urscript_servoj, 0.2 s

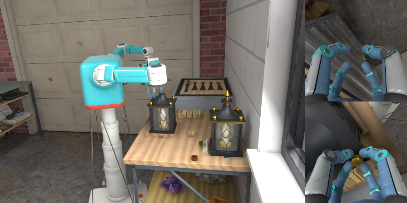R joints 79 52 -65 130 -86 93 -164, 322 -150 209, 0 0 -100, 21 98 0, 19, tips 0 -15 123, 17 0 124, 0 17 123, -16 0 123. L joints 66 94 -57 128 -78 88 -139, 340 370 236, 0 1 -100, -98 17 0, 33, tips 0 23 123, 23 0 123, 0 -23 123, -23 0 123. Torso joints 525. Base. Camera 170 -1642 645, 9 95 -30, 99 -11 -6
servoj([1.3858, 0.9101, -1.1368, 2.2637, -1.5063, 1.6176, -2.8659]) # right
rq_move(217) # right
set_thumb([0.000, -0.015, 0.123]) # right
set_index([0.017, 0.000, 0.124]) # right
set_middle([0.000, 0.017, 0.123]) # right
set_ring([-0.016, 0.000, 0.123]) # right
servoj([1.1483, 1.6382, -0.9975, 2.2312, -1.3666, 1.5308, -2.4335]) # left
rq_move(189) # left
set_thumb([0.000, 0.023, 0.123]) # left
set_index([0.023, 0.000, 0.123]) # left
set_middle([0.000, -0.023, 0.123]) # left
set_ring([-0.023, 0.000, 0.123]) # left
set_torso([0.525])
set_base([0.000, 0.000, 0.0000])

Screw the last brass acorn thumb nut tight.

servoj([1.4024, 0.9123, -1.1548, 2.2619, -1.5013, 1.6032, -2.4813]) # right
rq_move(254) # right
set_thumb([0.000, 0.014, 0.102]) # right
set_index([-0.023, 0.000, 0.090]) # right
set_middle([0.000, -0.021, 0.091]) # right
set_ring([0.020, 0.000, 0.092]) # right
servoj([1.1486, 1.6382, -0.9973, 2.2299, -1.3660, 1.5312, -2.4348]) # left
rq_move(188) # left
set_ring([-0.024, 0.000, 0.123]) # left
set_base([0.000, 0.000, -0.0002])
